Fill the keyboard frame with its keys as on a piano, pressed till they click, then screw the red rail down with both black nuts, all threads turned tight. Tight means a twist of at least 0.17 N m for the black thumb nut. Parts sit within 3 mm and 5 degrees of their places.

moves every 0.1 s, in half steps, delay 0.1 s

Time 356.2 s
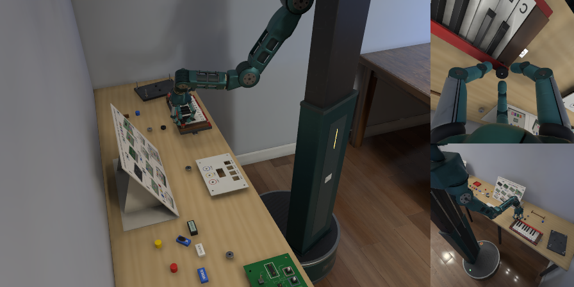C534 R458717611501600500548500412038t500471653i523513652m477513652e530660603

R501502502499406502500
R499502502499422502500t500501500
R499502502499442502500
R500502500500466500500
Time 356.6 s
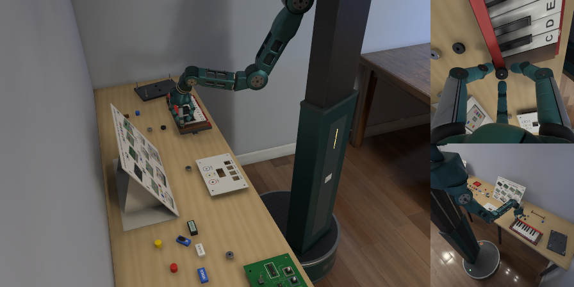C534 R458717611500600500590500456037t500473652i523513652m477513652e539665607

R500502500500488500500
hold
hold
Rt500502500m501499500
Rt500508500i494497500m506497500
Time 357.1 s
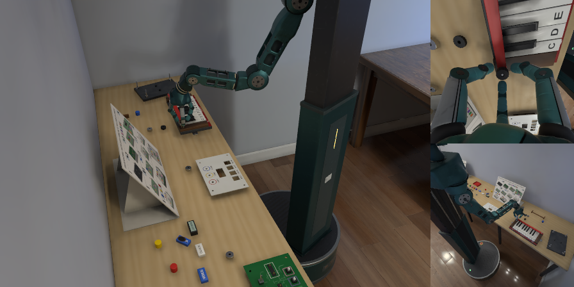C534 R458717611500600500594500465036t500473652i523513652m477513652e540665608

Rt500512500i491495500m510494500
Ri491495500m510494500
R500500500500504500500t500503500i496498500m504498500
R502500501500512500500t500506497i495497497m506497497
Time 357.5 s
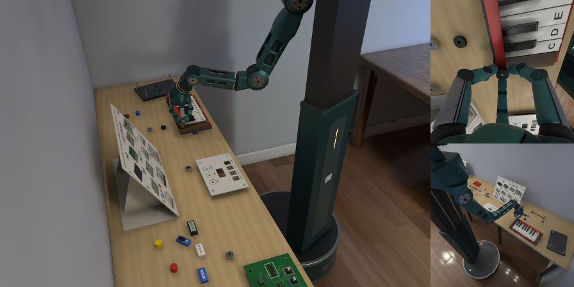C534 R458717611500600500594500465021t500482654i517510653m484509653e540665608

R502500501500532500500t500516492i483490490m518490489
R499500502500556500500t500525486i473485481m528484480
R500500500500582500500t500526485i472484480m529483479
R502498501500602500500i471483479m530483478
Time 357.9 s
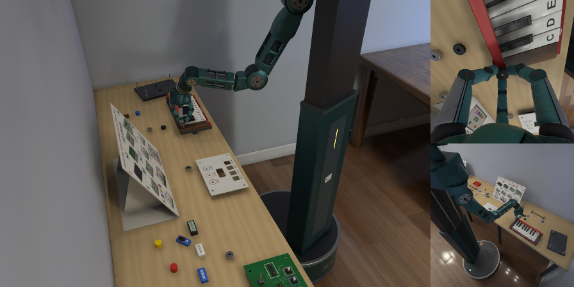C534 R458718611500600500583500445018t500484652i516509652m485509652e539665606

R502498501500610500500
R501498498501612498500m530483477
R501498498501612498500i471483478
R501496498500610500500
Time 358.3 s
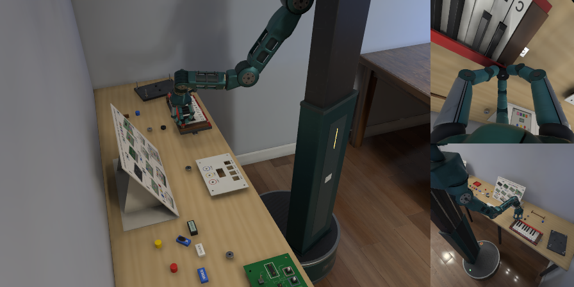C534 R458718611500600499522500402017t500485652i516509652m485509652e528658603

R501496498500610500500t500525485i469482477m530483477
R502496499501608498500t500526484i468481476m529483478
R504496499501592498500
R501496498500568500500t500527484i467481475m530483477
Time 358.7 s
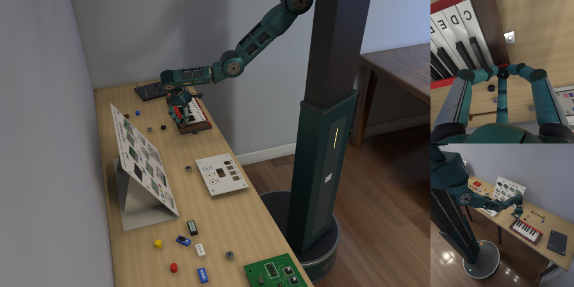C534 R458718611500600500446500416017t500484652i516509652m486508651e513646603

R499496498498538499500t500524485m532482475
hold
R495496496
hold
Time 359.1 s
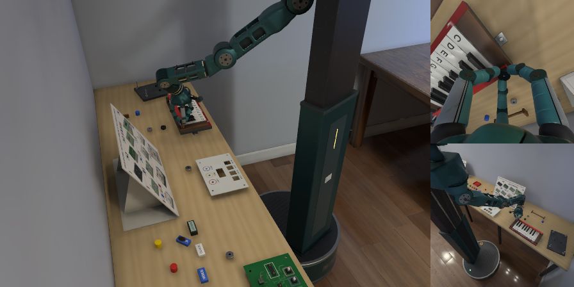C534 R459718611501600501423501436017t500487651i516509652m484509652e507639604

hold
R495496496499514502500t500522486i467482475m533482475
R495496496499524502500i467482475m534482475
R495496496499530504500i467482475m534483475
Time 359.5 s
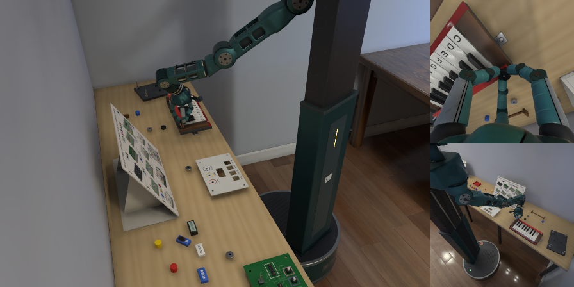C534 R459718611501600501422501438017t500487651i516509652m484509652e506638604

R495496496499528504500i467483475m534483475
R494496498498518501500i467483475m534483475
Rt500522487i466483475m534483475
Ri466483475m534483475
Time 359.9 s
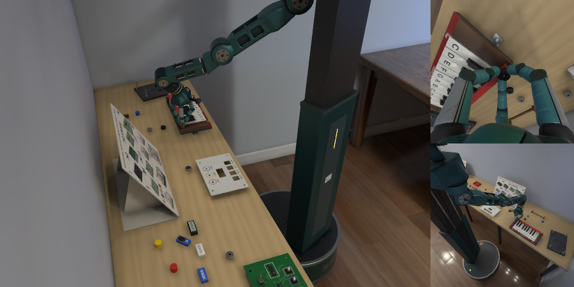C534 R459718611501600501413501450017t500487651i516509652m484509652e504635605

Ri466483475m534483475
R500500500500500500500i466483475m534483475
Ri466483475m535483475
Ri466484475m535484475
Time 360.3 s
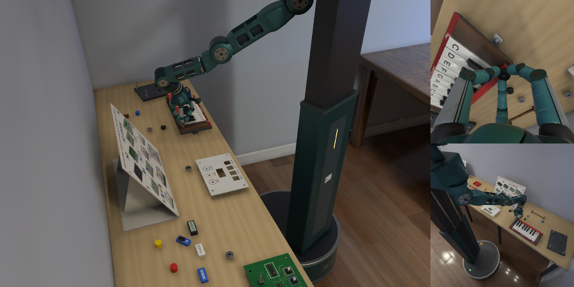C534 R459718611501600501414501450017t500487651i516509652m484509652e503634605

Ri466484475m535484475
Rt500519489i470486479m531485479
R498498499499506502500t500508496i486494493m514494493
R494496498499508502500t500499500i500500501m500500501
R494496498499508502500t500499500i501500500m499500500
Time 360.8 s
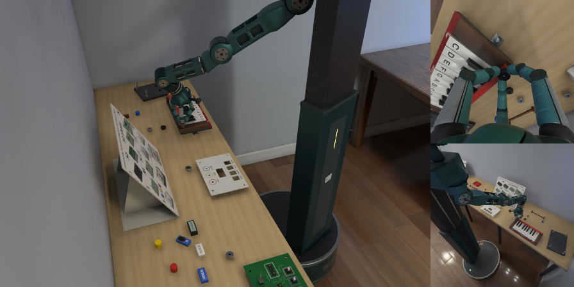C534 R459718611501600501414501449018t500486651i516509652m484509652e504635605

R494498498t500499500i501501500m499501500
Rt500500499i501500499m498501500
Rt500497499i503502499m496502500
Rt500492499i506503499m495503500
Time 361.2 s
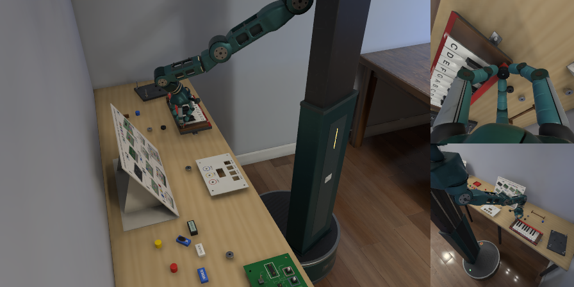C534 R458717611500600501412501452023t500482652i519511653m482510652e503633606

Rt500490500i505503500
Rt500493501i502501501
Rt500498501
R502498501500492500500
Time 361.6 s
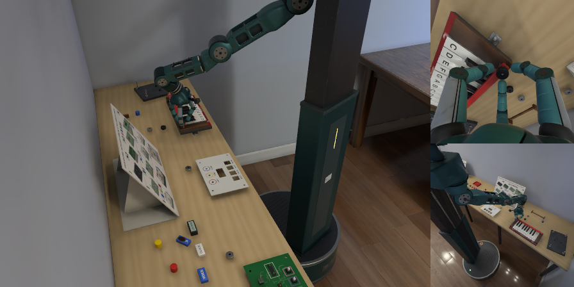C534 R458717611500600500412500452037t500473652i524514652m478513652e503633605

R500498500500478500500
R502494499500460500500
R500488500500444500500
R502484501500432500500
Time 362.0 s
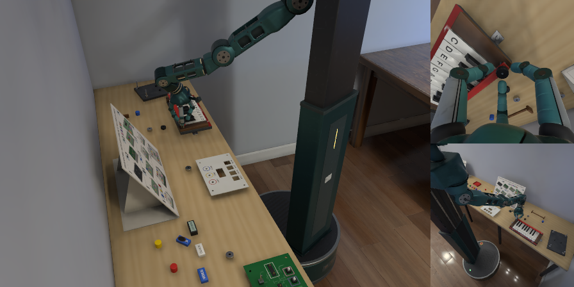C534 R458716611500600500421500439036t500473652i523513653m477513652e507638604

R501476498500428500500
R503474490500442500500
R504474478500462500500
R506480462500466500500
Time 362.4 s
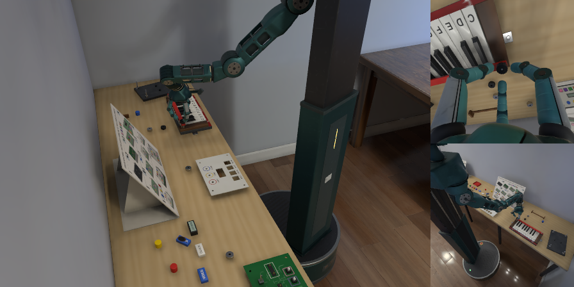C534 R458712610500600500457500410036t500474652i523513653m477513652e516649602

R509488446500458500500
R513496431500444500500
R515504421500436500500
R517510430500440500500
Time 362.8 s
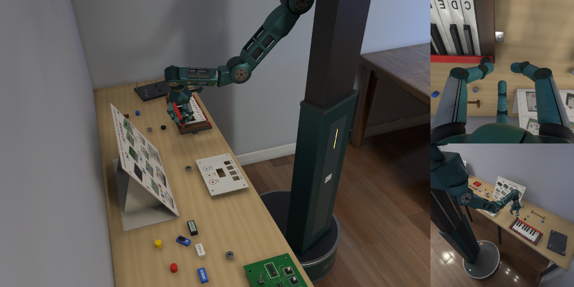C534 R460709599500600500488500401036t500474652i523513653m477513652e522653597

R515512444500450500500
R511512460500464500500
R508514471500474500500
R504510485499486502500
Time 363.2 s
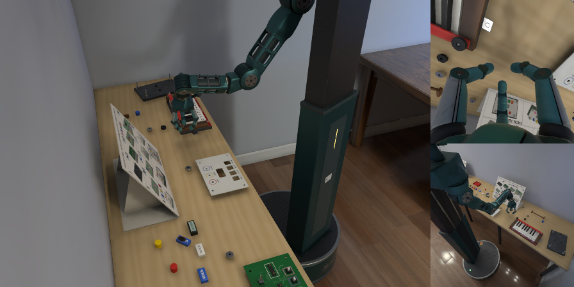C534 R463711587500600501525500403036t500474652i523513653m477513652e529657592

hold
hold
R500500500498500499500
hold
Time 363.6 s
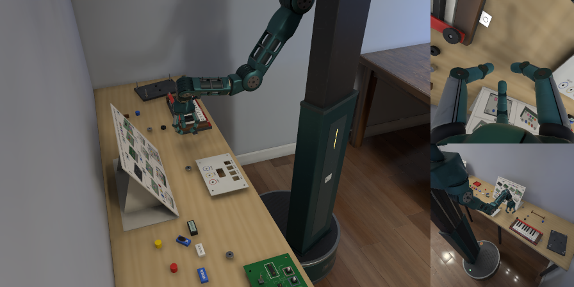C534 R464712585500600500532501405036t500474652i523513653m477513652e531658592

hold
hold
B506500500
B519500500
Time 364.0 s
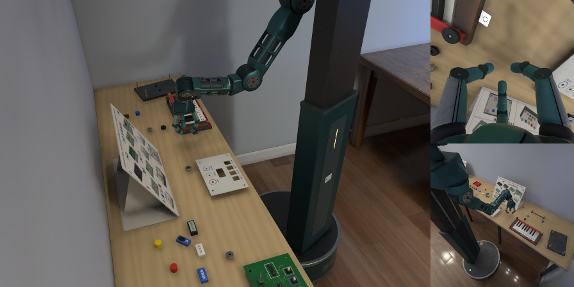C534 R464712585500600500532500405036t500474652i523513653m477513652e531658592

B534500500
B546500500
R493504511 B555500500
B559500500
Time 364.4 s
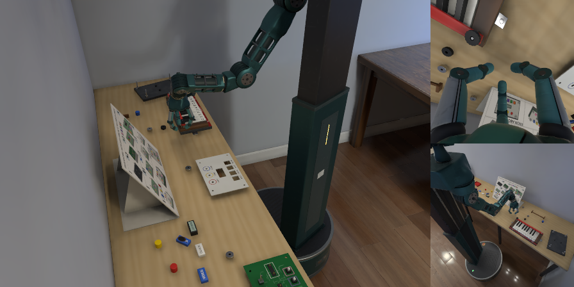C534 R456712593499600500532500405036t500474652i523513653m477513652e522658601

B559500500
B553500500
B544500500
B531500500
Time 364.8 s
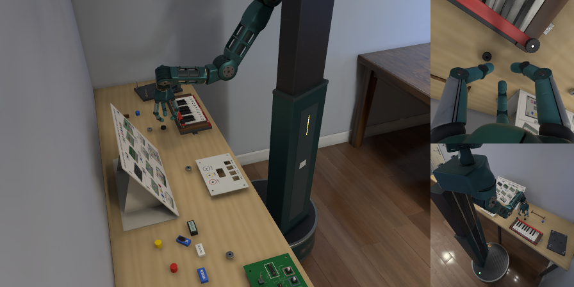C534 R438713613500600500532500405036t500474652i523513653m477513652e506658620

B515500500
R505498495502500501500
hold
hold
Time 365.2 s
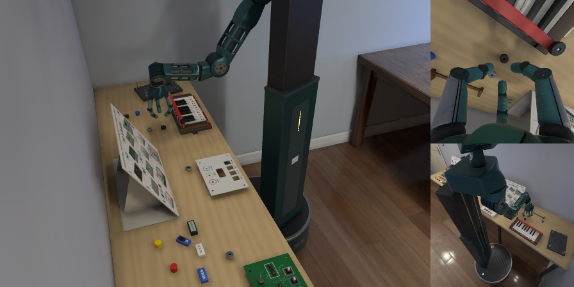C534 R433713619500600500532499405036t500474652i523513653m477513652e500658626

hold
hold
hold
hold
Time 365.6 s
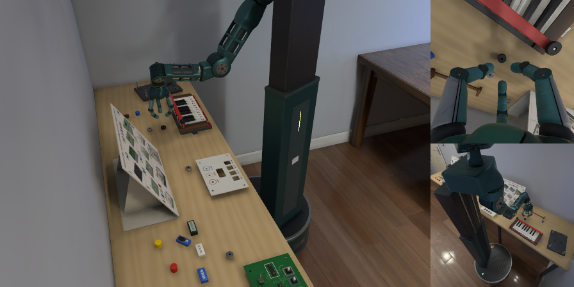C534 R433712619500600500532500405036t500474652i523513653m477513652e500658625

hold
R502512501t500501500i499499500m501500500
R501528504t500504499i494496498m505497498
R500544506t500502500i498499500m502499500
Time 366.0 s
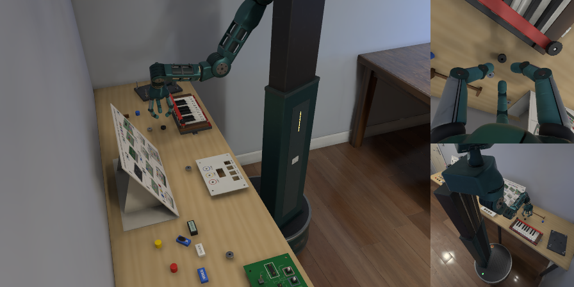C534 R433713618500600500532500405036t500474652i523513653m477513652e500658626

R501552504t500504499i495497498m505497499
R501554502t500500501i501501501m499501501
R500548500
R500538500
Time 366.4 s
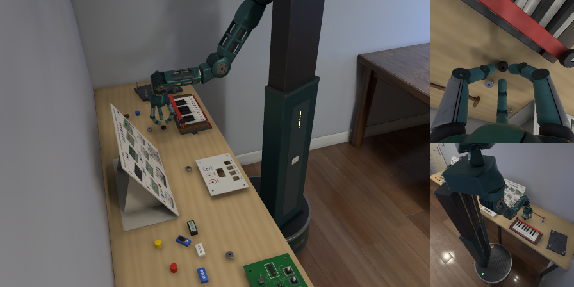C534 R434724620500600500532500405027t500477652i519511652m481511652e500658626

R500528500t500499500
hold
R500504500
hold
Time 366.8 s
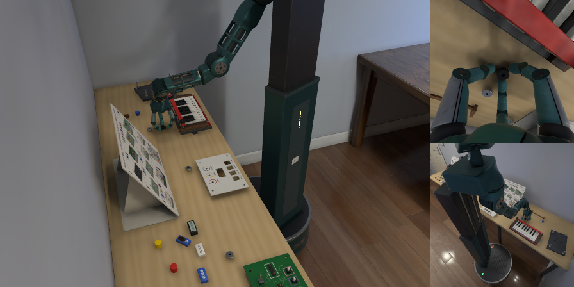C534 R434730620500600500532500405031t500476653i520512653m479512652e499658625

hold
Rt500503500i497498500m502499500
Rt500505500i495497500m504498500
Rt500505500
Rt500505500m504498500
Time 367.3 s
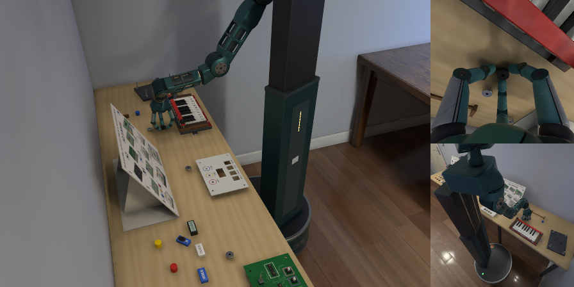C534 R434730619500600500532500405027t500478653i518511653m481511652e499658626

Rt500502499i496498498m503498499
Rt500506497i491495495m509495496
Rt500509495i486492492m513492493
hold
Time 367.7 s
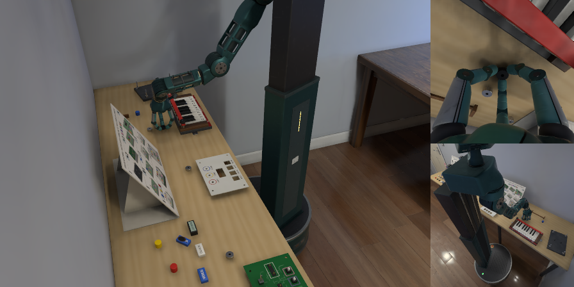C534 R434730619500600500532500405021t500482652i516509652m483510653e499658626

Rt500510495i486492492m514492492
Rt500511494i484491491m516491490
R500496500t500512494i483490490m517490490
R500482500t500513494m518490490
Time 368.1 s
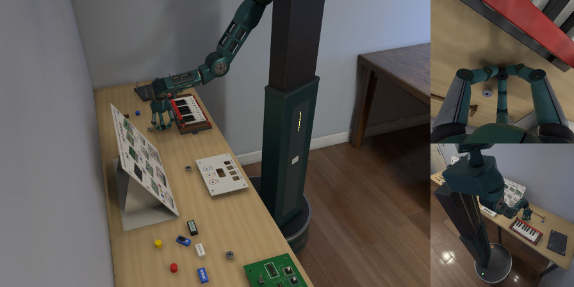C534 R434730619500600500532500405019t500483651i515509651m484509652e499658626

R499464502t500514493i481489489m519489489
R499442510500498500500i481489488m519489488
R501426527500494500500
R503434571500484500500
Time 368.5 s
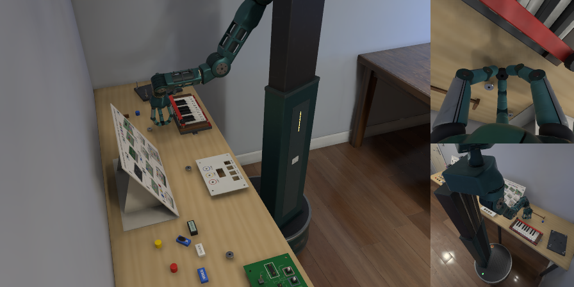C534 R433723620500600500532500405018t500483651i514508651m484509651e501659626

R504450613500474500500m519488488
R505464638501470498500
R504474644501468498500
R504482644500468500500
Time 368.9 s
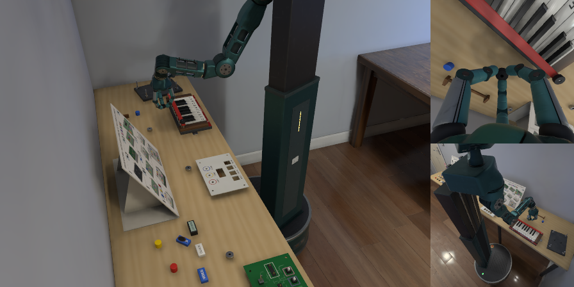C534 R434711641500600500547500412018t500483651i514508651m484509651e507664636

R505486640502468501500
R504494628502470501500
R505506611502474501500
R504518576502482501500
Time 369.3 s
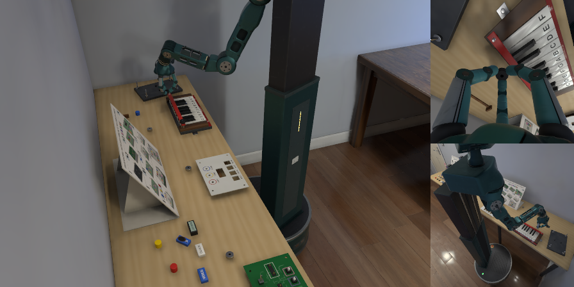C534 R435708670500600500566500425018t500483651i514508651m484509651e510665648

R501522542501490502500
R500516516
R500508506
Rt500515493m519487488
